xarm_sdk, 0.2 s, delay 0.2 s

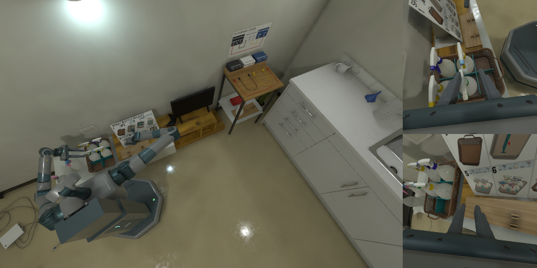R 461 -309 173, 42 47 -78, -17 -80 -58, 24. L 588 55 230, -16 -59 -79, -96 27 -1, 46. Base. Camera -425 -447 1708, 32 -30 -90, -61 -79 4
right.set_servo_cartesian([460.9, -308.6, 172.7, -143.5, -14.5, -22.7])
right.set_gripper_position(161)
left.set_servo_cartesian([588.0, 55.0, 230.1, -179.4, -37.6, -106.2])
left.set_gripper_position(306)
base.move(0.0, 0.0, 0.0)

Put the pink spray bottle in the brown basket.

right.set_servo_cartesian([460.9, -308.9, 172.9, -143.6, -14.5, -22.7])
left.set_servo_cartesian([585.1, 178.1, 237.1, -180.1, -35.9, -109.9])
left.set_gripper_position(326)
